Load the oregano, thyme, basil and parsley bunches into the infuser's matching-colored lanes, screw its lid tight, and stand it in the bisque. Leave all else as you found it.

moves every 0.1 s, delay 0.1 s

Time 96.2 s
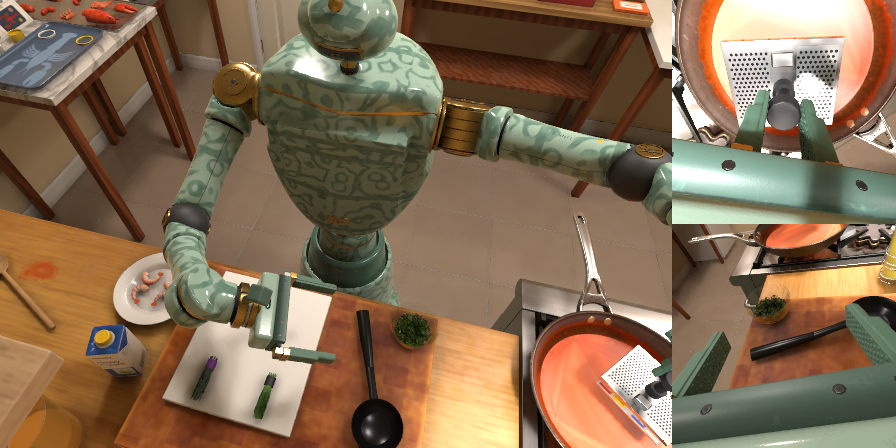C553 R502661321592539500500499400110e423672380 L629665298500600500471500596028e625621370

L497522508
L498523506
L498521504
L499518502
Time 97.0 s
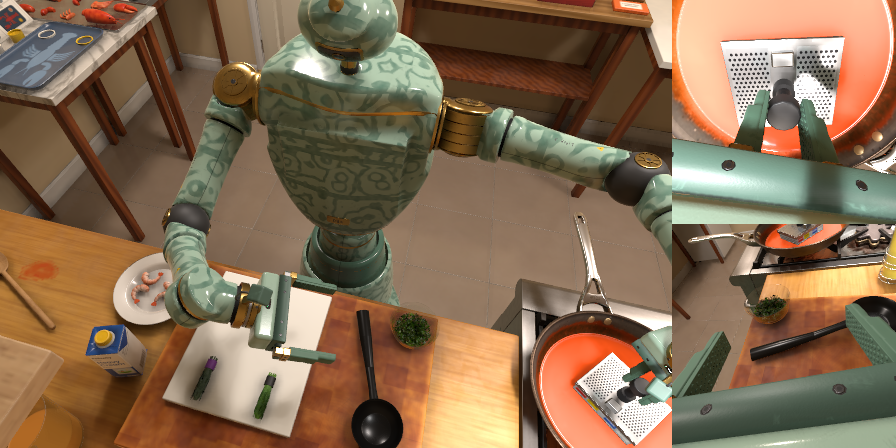C553 R502661321592539500500499400110e423672380 L628682301500600500471500596028e630629374

L500503501
hold
hold
L500499501
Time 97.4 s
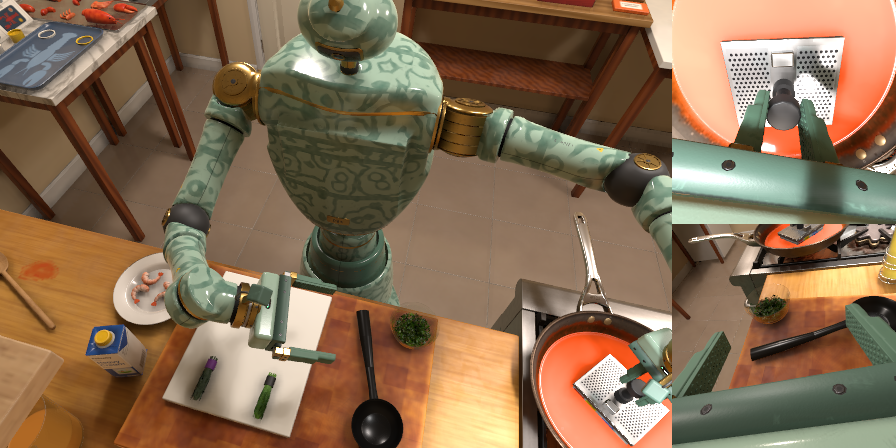C553 R502661321592539500500499400110e423672380 L628683301500600500471500596028e630629374

hold
hold
hold
hold
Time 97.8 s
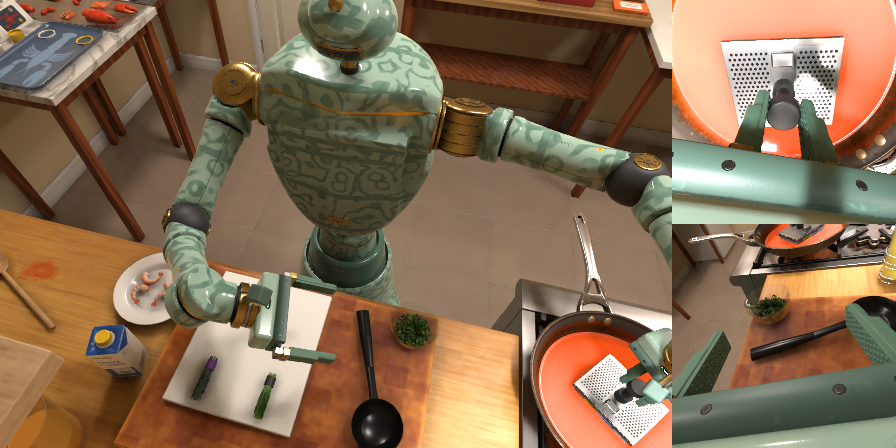C553 R502661321592539500500499400110e423672380 L628683301500600500471500596028e630629374

L500500501500500500540
L500500501500500500540
L500500501500500500536
hold
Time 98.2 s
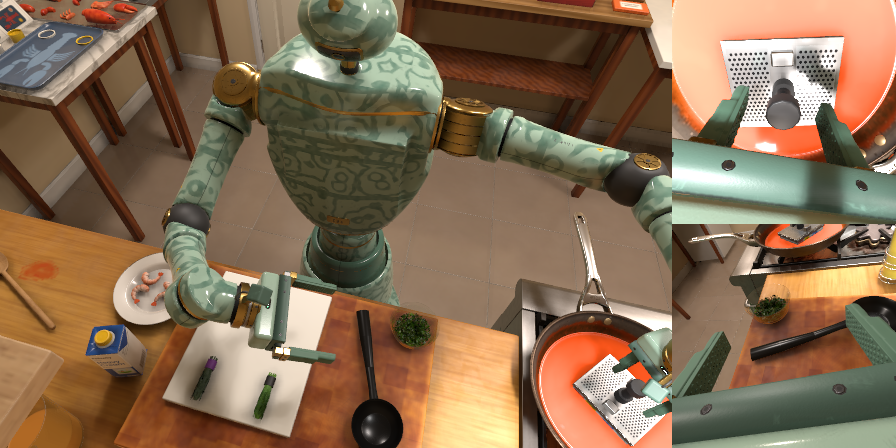C553 R502661321592539500500499400110e423672380 L628684301500600500471500596069e630629374

L500494500
L500485500
L499474502
L497465504
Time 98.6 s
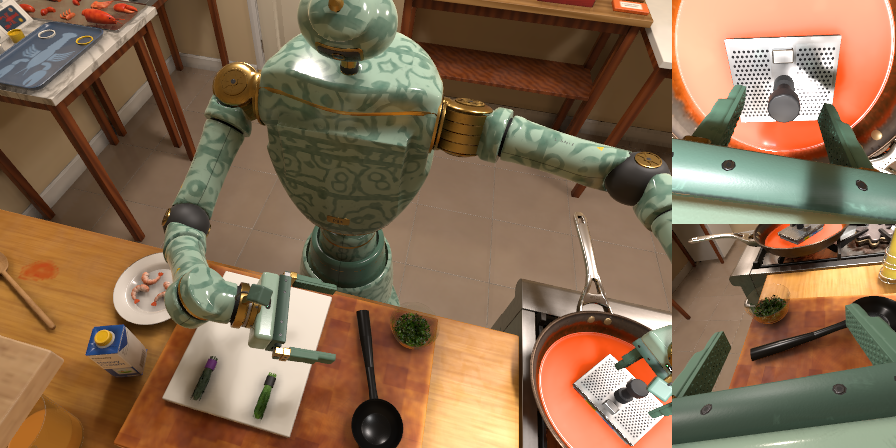C553 R502661321592539500500499400110e423672380 L629679301500600500471500596069e630628374

L494462509
L491463516
L491469520
L492477518
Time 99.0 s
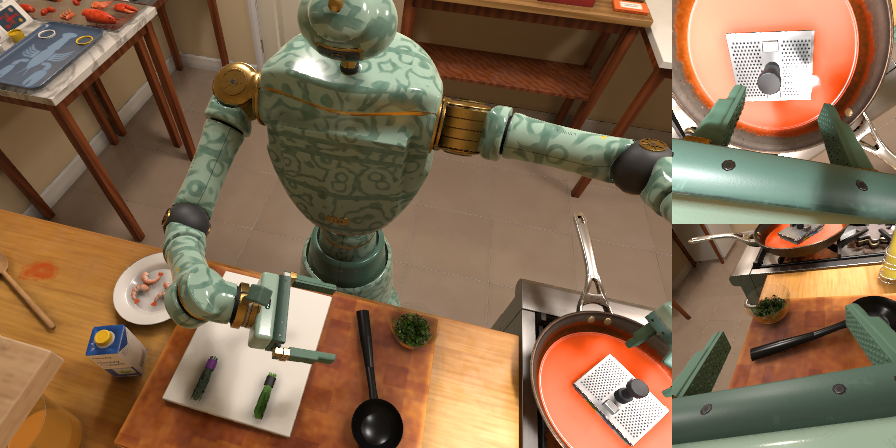C553 R502661321592538500500499400110e423672380 L626665305500600500471501596069e631624376

L494486512
L497494505
L499498502501500500500
hold
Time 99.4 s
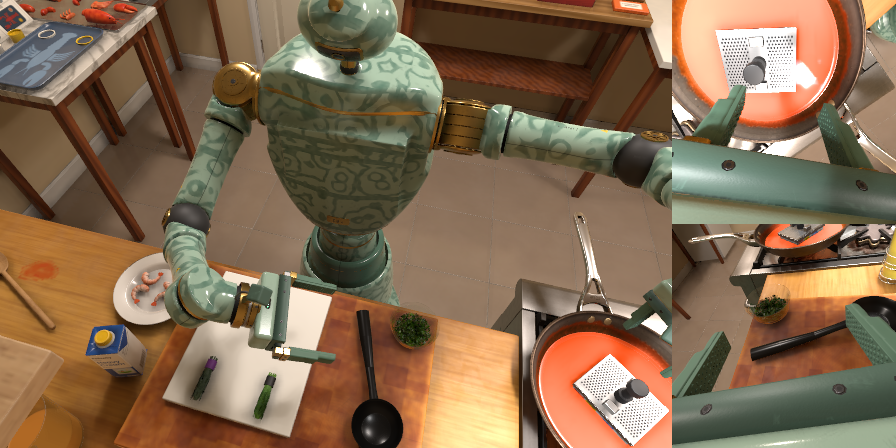C553 R502661321592538500500499400110e423672380 L624658310500600500471500596069e632623380

hold
hold
L500500500
hold
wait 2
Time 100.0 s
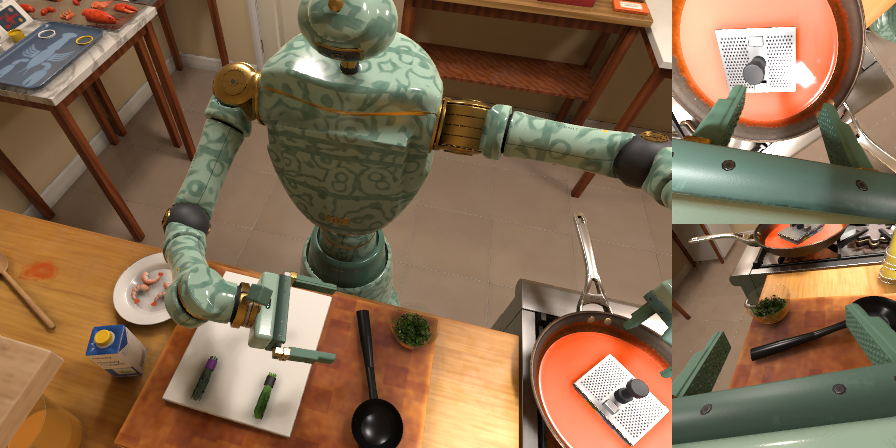C553 R502661321592539500500499400110e423672380 L624659310500600500471500596069e632623379

hold
hold
hold
hold
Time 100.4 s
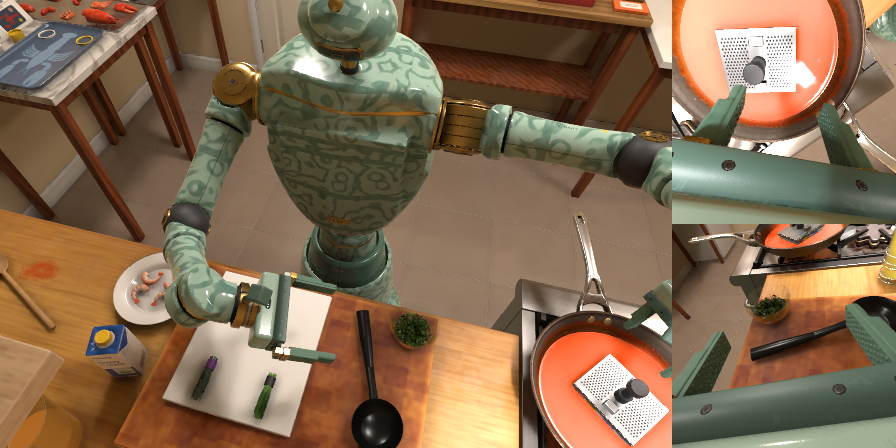C553 R502661321592539500500499400110e423672380 L624659310500600500471500596069e632623379

hold
hold
hold
hold
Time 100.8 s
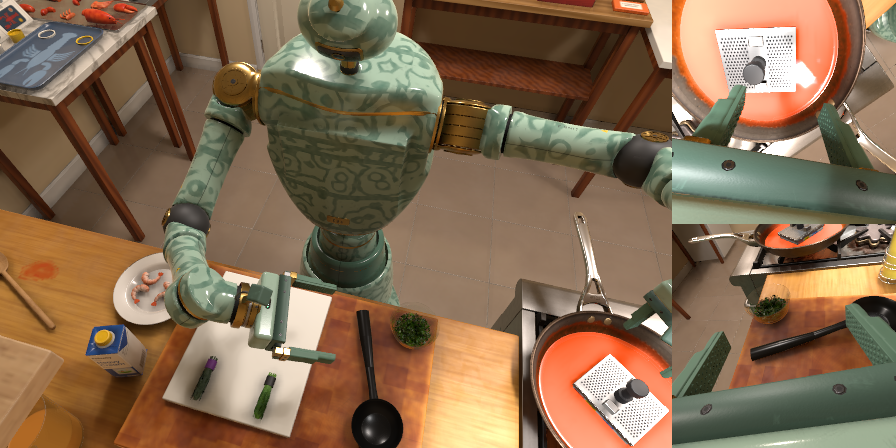C553 R502661321592539500500499400110e423672380 L624659310500600500471500596069e632623379

done
